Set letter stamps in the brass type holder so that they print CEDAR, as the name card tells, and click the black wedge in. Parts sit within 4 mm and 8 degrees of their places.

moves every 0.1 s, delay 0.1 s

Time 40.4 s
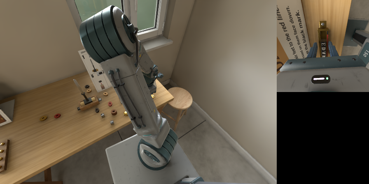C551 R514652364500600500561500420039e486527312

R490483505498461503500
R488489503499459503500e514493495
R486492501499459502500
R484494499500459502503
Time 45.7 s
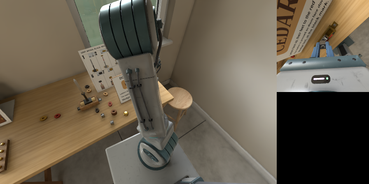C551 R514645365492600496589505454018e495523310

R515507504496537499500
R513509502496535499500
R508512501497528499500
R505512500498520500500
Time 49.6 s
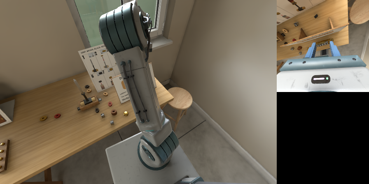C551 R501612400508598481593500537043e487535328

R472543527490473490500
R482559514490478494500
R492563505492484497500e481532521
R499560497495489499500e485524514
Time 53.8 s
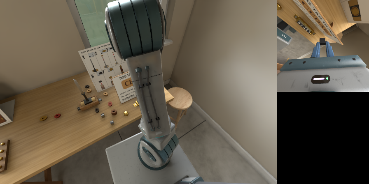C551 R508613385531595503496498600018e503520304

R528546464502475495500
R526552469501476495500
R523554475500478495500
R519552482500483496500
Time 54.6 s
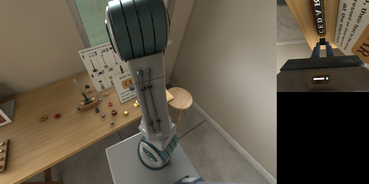C551 R523649368535591520451500587018e499522307

R501504499500499500500
R500500500
hold
R500501500
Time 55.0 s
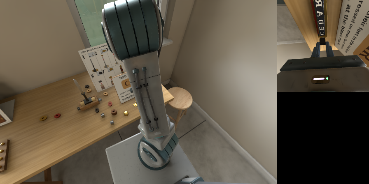C551 R524650368535591520450500587018e498522308

R500507500
R499513500
R499515501
R499514500
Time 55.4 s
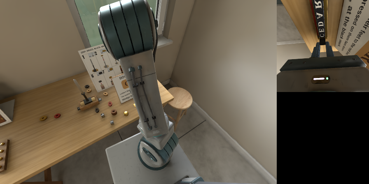C551 R523654368535591520450500587018e494524311

R500512500
R500511500
R500507500
hold
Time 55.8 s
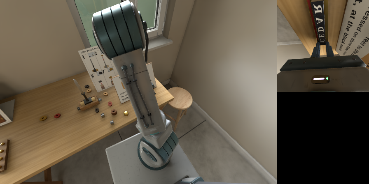C551 R523658368535591520450500587018e491527315

hold
R500504501
R501506501
R501509501
R502512501
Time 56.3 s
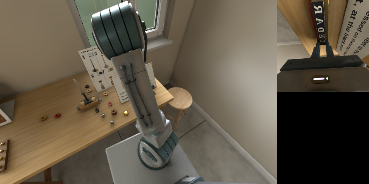C551 R523658368535591520450500587018e490527316

hold
R502511501499500500500
R501507501
R500502500
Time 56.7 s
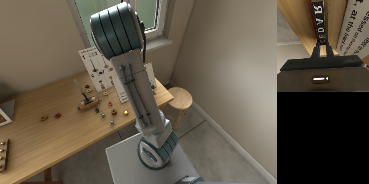C551 R523658368536591521450500587018e490527316

R500501500
hold
hold
R500500500
hold
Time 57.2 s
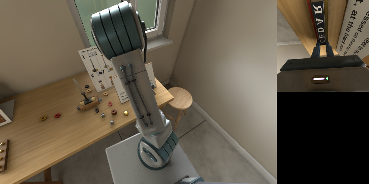C551 R523658368535591520450500587018e490527315

R500499500
R500498500
hold
hold
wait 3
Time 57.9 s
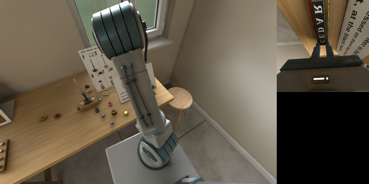C551 R523658368535591520450500587018e491527315

hold
R500501500
hold
hold
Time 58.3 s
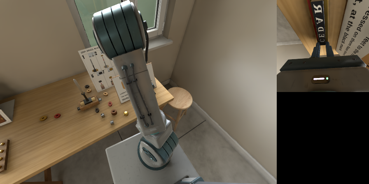C551 R523658368535591520450500587018e491527315

hold
R500494500
R500489500
R500486500
R500489500
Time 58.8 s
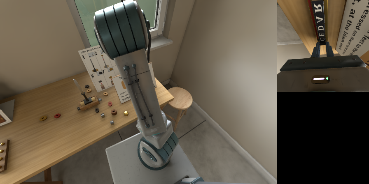C551 R523655368535591520450500587018e494524312

R500493500
R500498500
R500504500
R501509500
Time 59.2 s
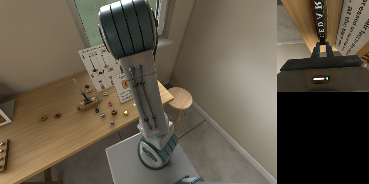C551 R523652368535591520450500587018e495524311

R500511500
R500510500
R500509500
R500508500
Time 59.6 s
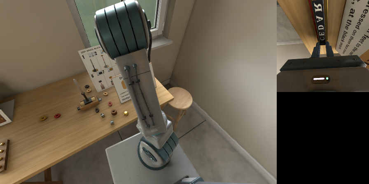C551 R523657368535591520450500587018e492526314

R500505500
hold
hold
R500504500
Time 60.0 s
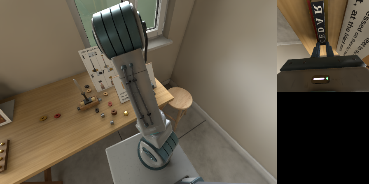C551 R523658368535591520450500587018e491527315

R501507501
R501509501
R501512501
hold
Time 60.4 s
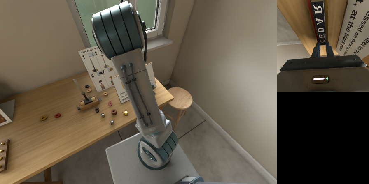C551 R523658368535591520450500587018e490527316

hold
R501507501
R500503500
R500502500
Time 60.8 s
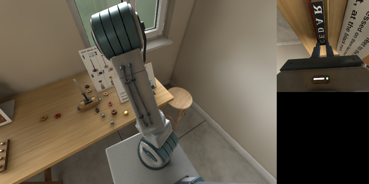C551 R523658368536591520450500587018e490527316

R500501500
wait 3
R499500500
R499499500
R499498500
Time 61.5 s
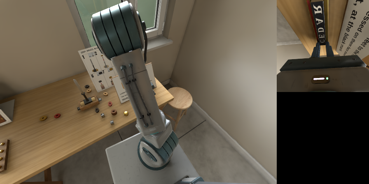C551 R523658368536591520450500587018e490527315

hold
hold
hold
hold
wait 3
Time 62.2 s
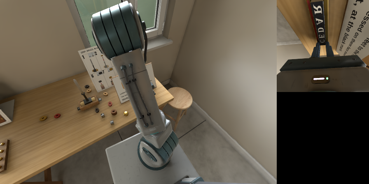C551 R523658368536591520451500587018e491527315

R500500500
R500502500500500500516
hold
hold
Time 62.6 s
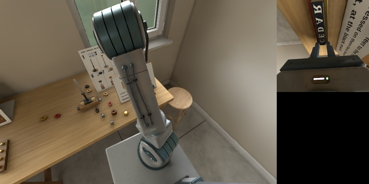C551 R523658368536591520450500587034e491527315

hold
R500498499500500500510
R500488499
R498476499499500502540
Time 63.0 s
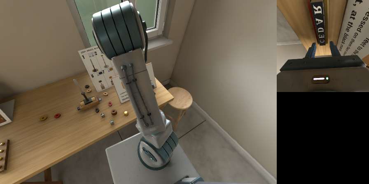C551 R523657368536591520450500587044e492526314

R496461497496500507540
R493450495492501513536
R487446491489501519500
R481452488487500522500
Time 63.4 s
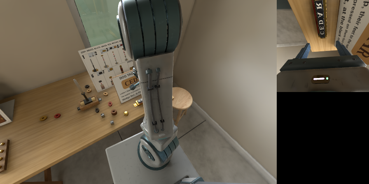C551 R521641367524596513451500587107e513517298

R478469488489499519500
R479487490492499514500
R486498493496500508500
hold
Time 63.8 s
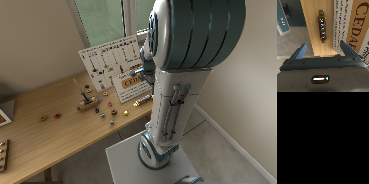C551 R513630362501600501450500587109e518516293

hold
hold
R504507502499500500488
R509515505500500500466
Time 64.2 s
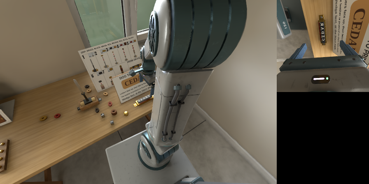C551 R512630362500600500450500587109e517516293

R513524508
R516529510500500500480
R517531510
R516529510500500500491e488509533
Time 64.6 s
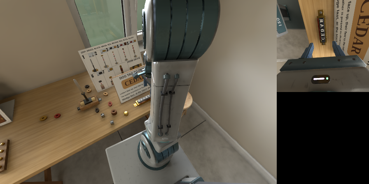C551 R518640365500600500451500587055e513519305

R512523507
R508516505
R504508503
R502502501
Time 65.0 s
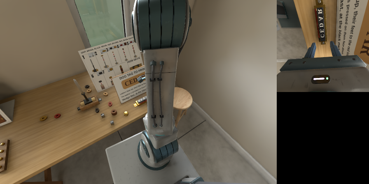C551 R523649368500600500451500587046e511522313

hold
hold
R500508500500499500492
R500516500500499500489
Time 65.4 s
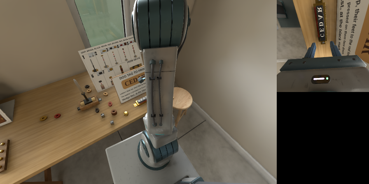C551 R523649368500600500450500587046e511522314

R500519500500500500500
R500516500
R500513500
R500512500
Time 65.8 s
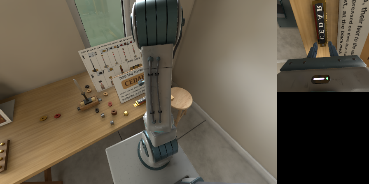C551 R523656368500600500450500587035e510525320

R500507500
R500503500500500500497
hold
R500500500500500500468
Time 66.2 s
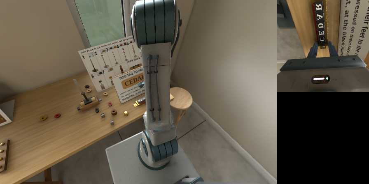C551 R523659368500600500450500587032e510526322

hold
hold
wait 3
R500494500
R500488500
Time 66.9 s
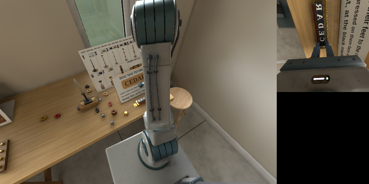C551 R523659368500600500450500587018e510525321

R500485500
R500488500
R500493500
hold
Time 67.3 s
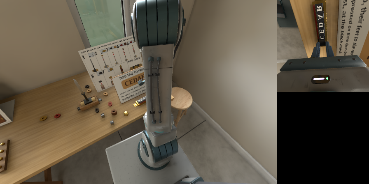C551 R523653368500600500450500587018e511523317

R500505500
R500510500
R500511500
R500509500
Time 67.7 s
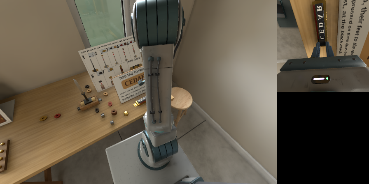C551 R523656368500600500450500587018e510524320

R500508500
R500509500
R500507501
hold
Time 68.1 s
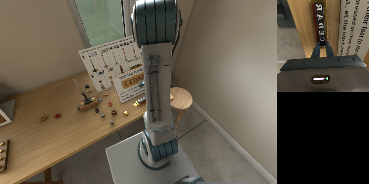C551 R523659368500600499450500587018e510526322

hold
hold
R500503500
R500506500
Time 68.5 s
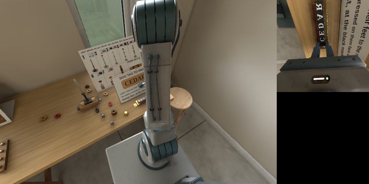C551 R523659368500600500450500587018e510526323

R500509500
R500512500
hold
R500511500
R500506500
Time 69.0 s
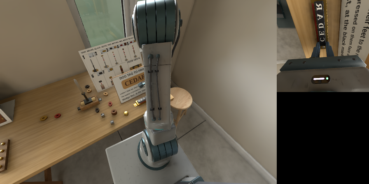C551 R523659368499600500450500587018e511526323

R500502500
R500501500
hold
hold
R500500500
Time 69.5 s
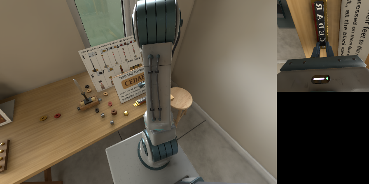C551 R523659368500600500450500587018e511526322

R500499500
hold
R500498500
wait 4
R500499500
hold
hold
hold
R500500500500500500518
R500501500
hold
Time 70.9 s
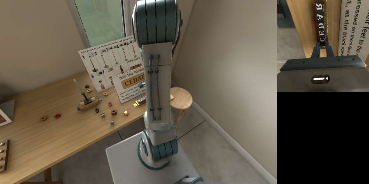C551 R523659368500600500450500587036e511526322

hold
R500500500
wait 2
R500491500500500500504
R500480500500500500531
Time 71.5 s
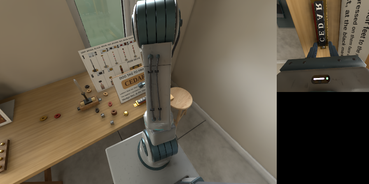C551 R523659368500600500450500587037e511525322

R500469500
R501464499500500500530e502488469
R501461499
R500461499500500500514
